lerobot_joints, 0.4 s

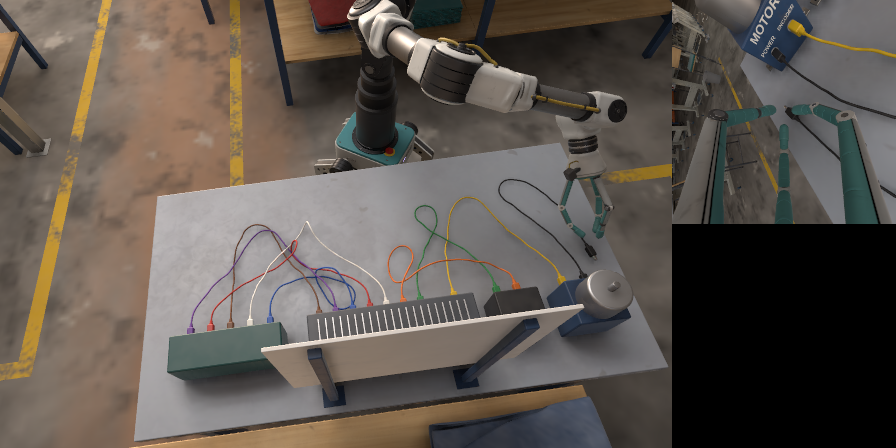R joints -53 139 47 84 -116 66 95, 775 -410 68, 51 -51 -69, -50 48 -72, 28, tips 0 -21 199, 18 11 199, -18 10 199. Torso joints 220. Base. Camera 506 -1121 1039, -27 40 -87, 88 47 -6
{"j1.pos": -52.6, "j2.pos": 139.2, "j3.pos": 47.2, "j4.pos": 83.9, "j5.pos": -115.9, "j6.pos": 66.3, "j7.pos": 95.0, "grip.pos": 16, "thumb_x.pos": 0.0, "thumb_y.pos": -20.8, "thumb_z.pos": 199.4, "index_x.pos": 17.6, "index_y.pos": 10.5, "index_z.pos": 199.3, "middle_x.pos": -17.6, "middle_y.pos": 10.3, "middle_z.pos": 199.3, "t1.pos": 219.7, "forward.pos": 0.0, "left.pos": 0.0, "turn_left.pos": 0.0}

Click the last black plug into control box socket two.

{"j1.pos": -55.3, "j2.pos": 139.5, "j3.pos": 47.1, "j4.pos": 82.7, "j5.pos": -116.7, "j6.pos": 63.2, "j7.pos": 95.3, "grip.pos": 16, "thumb_x.pos": 0.0, "thumb_y.pos": -20.8, "thumb_z.pos": 199.3, "index_x.pos": 17.5, "index_y.pos": 10.6, "index_z.pos": 199.4, "middle_x.pos": -18.1, "middle_y.pos": 10.8, "middle_z.pos": 199.4, "t1.pos": 220.2, "forward.pos": 0.0, "left.pos": -0.1, "turn_left.pos": 0.0}
